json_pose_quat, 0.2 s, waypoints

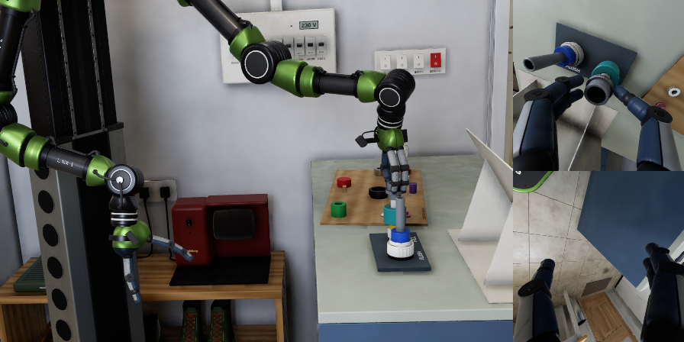R 296 -145 878, 47 28 -83, 42 76 50, 126, tips 0 -75 146, 12 74 147, -12 74 147. L 683 266 1028, 17 -17 -97, -67 71 -24, 43, tips 0 30 145, 12 -29 147, -12 -29 147. Base. Camera 1333 -1200 1500, -56 79 -26, 82 57 -5
{"right": {"position": [0.296, -0.145, 0.878], "rotation": [0.195, 0.275, 0.917, 0.213], "gripper": 0.126, "thumb": [0.000, -0.075, 0.146], "index": [0.012, 0.074, 0.147], "middle": [-0.012, 0.074, 0.147]}, "left": {"position": [0.683, 0.266, 1.028], "rotation": [0.048, -0.367, 0.923, -0.110], "gripper": 0.043, "thumb": [0.000, 0.030, 0.145], "index": [0.012, -0.029, 0.147], "middle": [-0.012, -0.029, 0.147]}, "base": [0.000, 0.000, 0.000]}

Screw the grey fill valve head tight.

{"left": {"position": [0.682, 0.266, 1.029], "rotation": [0.078, -0.654, 0.747, -0.085], "middle": [-0.012, -0.030, 0.147]}}
